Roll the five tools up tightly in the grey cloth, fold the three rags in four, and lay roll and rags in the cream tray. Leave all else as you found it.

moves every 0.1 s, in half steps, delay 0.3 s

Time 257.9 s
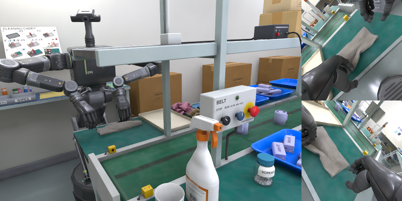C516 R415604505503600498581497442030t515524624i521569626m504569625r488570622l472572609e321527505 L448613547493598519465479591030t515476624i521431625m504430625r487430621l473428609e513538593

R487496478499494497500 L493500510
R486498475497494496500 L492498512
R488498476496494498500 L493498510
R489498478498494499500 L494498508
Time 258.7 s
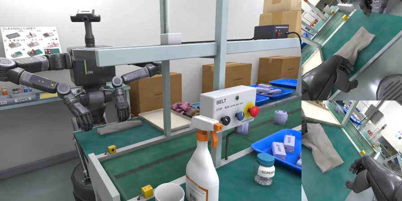C516 R411604496506600497585494448030t515524624i521569626m504569625r488570622l472572609e314525508 L446613550493598519465479591030t515476624i521431625m504430625r487430621l473428609e512540592

R487500469496492498500 L493484501
R486502470496492498500 L494484499496498498500
R488502471499492497500e491500504 L492484498
R487502473499492497500e491504504 L490484493496498498500
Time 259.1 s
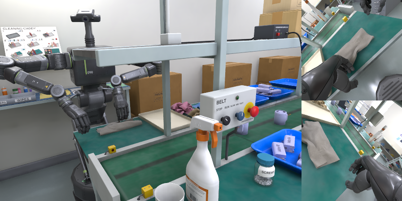C516 R408605489508600497588491453030t515524624i521569626m504569625r488570622l472572609e313523509 L445610550493598518464481591030t515476624i521431625m504430625r487430621l473428609e511539591

R486504470499492497500e494506504 L489486483492496498500
R486506470498492499500e494506504 L486490470487494495500
R486506470499492497500e496504503 L485490463485494495500
R488508471499492497500e500504500 L483492462486494493500
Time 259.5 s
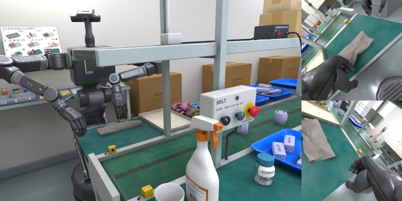C516 R405606483510599496590489458030t515524624i521569626m504569625r488570622l472572609e311523509 L443608548494599516463483591030t515476624i521431625m504430625r487430621l473428609e510538588

R488508471497492496500e500508500 L486492461486494493500
R488508471496490498500e497514501 L484494461483494494500
R487508473498492499500e494520504 L487494464485494495500
R489508477499492497500e496524503 L487500469488494494500
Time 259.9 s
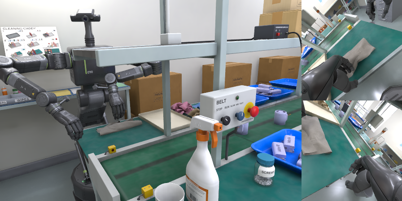C516 R403608476512599496592488463030t515524624i521569626m504569625r488570622l472572609e311524509 L440606540498600506458494591030t515476624i521431625m504430625r487430621l473428609e504539582

R491510482499494497500e499524502 L489504472489494495500
R494510486497496496500 L489510477491494495500
R495512488498496499500 L493510483491496495500
R495510488498496499500 L494510486493496496500
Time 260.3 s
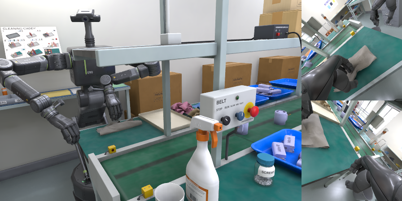C516 R400610471514599496594486468030t515524624i521569626m504569625r488570622l472572609e311528510 L437606532502600497454504589030t515476624i521431625m504430625r487430621l473428609e498541578

R497508492 L494512490
R498504495 L496512495
R499502497 L499510502498500499500
L501506503
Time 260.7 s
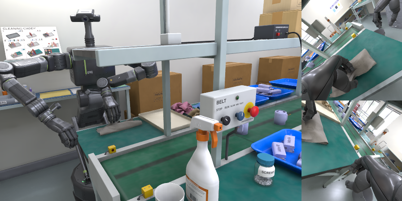C516 R399613468515599496594485471030t515524624i521569626m504569625r488570622l472572609e310532510 L436608528505600492452510587030t515476624i521431625m504430625r487430621l473428609e495543575

hold
L499500502
hold
hold
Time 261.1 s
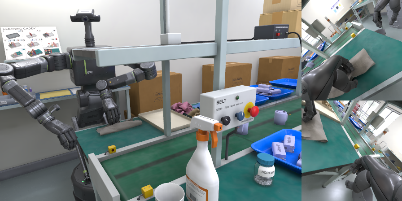C516 R399614467515599496594484471030t515524624i521569626m504569625r488570622l472572609e311533510 L436610527506599491452511587030t515476624i521431625m504430625r487430621l473428609e494544575

L501498503
hold
hold
R504496502
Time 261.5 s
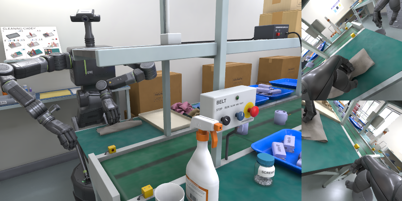C516 R399614467515599496594484471030t515524624i521569626m504569625r488570622l472572609e311533510 L435611528506599491452511587030t515476624i521431625m504430625r487430621l473428609e494544575

hold
hold
hold
L501498503501500503500
L500500504504500505500
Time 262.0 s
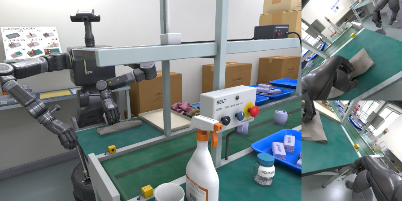C516 R399614467515599496594484471030t515524624i521569626m504569625r488570622l472572609e311533510 L435611528506599491452511587030t515476624i521431625m504430625r487430621l473428609e494544575

L499500506509500505500
L499502506511500505500e501494498
L497500505511500505500
L496502507512500508500
L498502508512500506500
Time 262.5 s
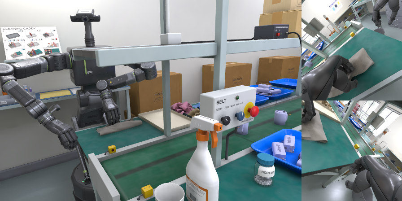C516 R399614467515599496594484471030t515524624i521569626m504569625r488570622l472572609e311533510 L435611528503600495452506587030t515476624i521431625m504430625r487430621l473428609e495544576

L498504508512500506500
L495502509512500506500
L495502511512500508500
L496502512510500507500
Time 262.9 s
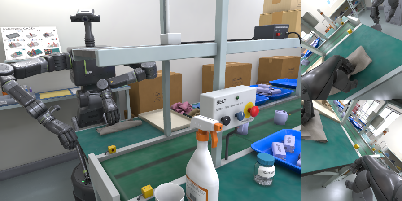C516 R399614467515599496594484471030t515524624i521569626m504569625r488570622l472572609e311533510 L434612530499600503452496587030t515476624i521431625m504430625r487430621l473428609e496544576

L496502512509500505500
L494500512509500505500
L493498514507500504500
L493498514507500504500
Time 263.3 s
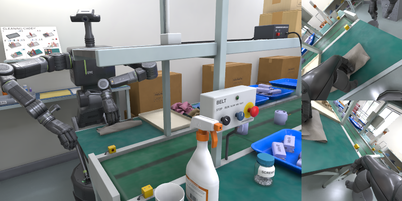C516 R399614467515599496594484471030t515524624i521569626m504569625r488570622l472572609e311533510 L433613531494599511452487587030t515476624i521431625m504430625r487430621l473428609e496545577

L495498515505500503500
L493498514505500503500
L493498514
L493498514e497496496
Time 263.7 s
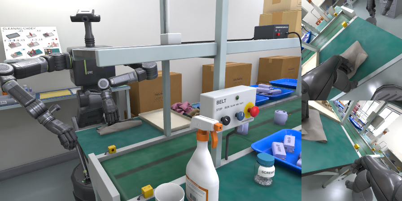C516 R399614467515599496594484471030t515524624i521569626m504569625r488570622l472572609e311533510 L432613534491598516452481586030t515476624i521431625m504430625r487430621l473428609e496545577

L493498514i501500501
L493498514
L495498515
L494500517
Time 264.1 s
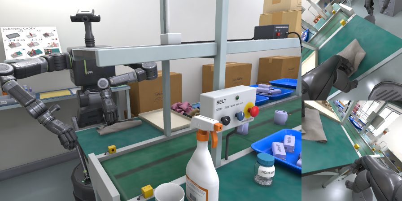C516 R399614467515599496594484471030t515524624i521569626m504569625r488570622l472572609e311533510 L430613537490598518452479586030t515476624i521431625m504430625r487430621l473428609e496545577

L495500515
L494500512
L495500511i499500499
hold
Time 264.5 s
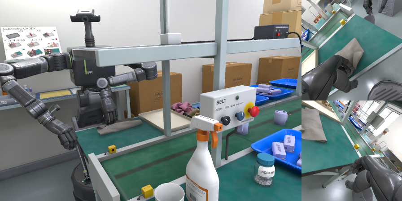C516 R399614467515599496594484471030t515524624i521569626m504569625r488570622l472572609e311533510 L429613539490598518452480586030t515476624i521431626m504430625r487430621l473428609e495546577

hold
hold
hold
hold
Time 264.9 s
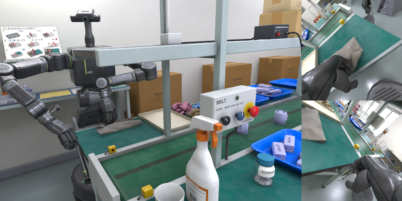C516 R399614467515599496594484471030t515524624i521569626m504569625r488570622l472572609e311533510 L428613540490598518452479586030t515476624i521431625m504430625r487430621l473428609e495546576

Li501500501
hold
L501496503t500505500i500495500m500495500r500495500l500495500
L500492504t500511500i500487500m500490500r500489500l500490500
